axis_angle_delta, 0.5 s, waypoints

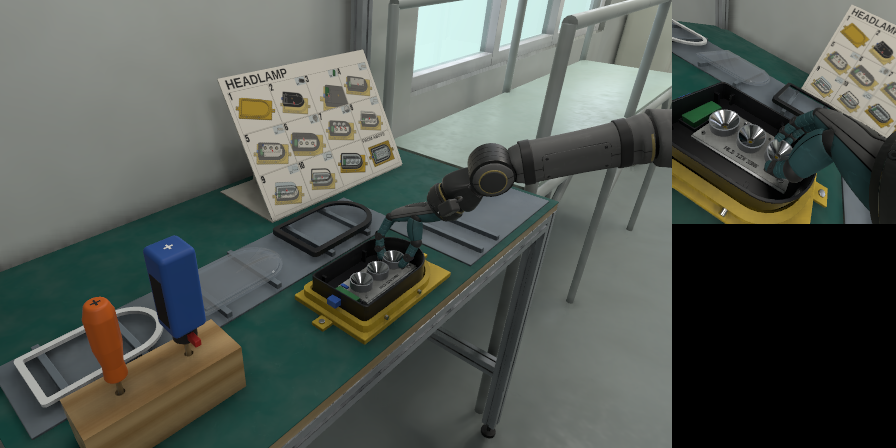R 632 124 36, 1 37 -93, 100 1 1, 28, tips 13 19 104, 21 58 105, 6 60 105. Base. Camera 234 693 507, 59 -63 -51, -73 -68 1

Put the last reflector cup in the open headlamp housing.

position: -0.1 -0.1 -1.3; rotation: -0.40 0.91 0.08 0.3; gripper: 1.3; thumb: 0.2 3.4 -1.3; index: -0.2 -1.8 -0.6; middle: -0.1 -1.9 -0.7
base: 0.0 0.0 0.0
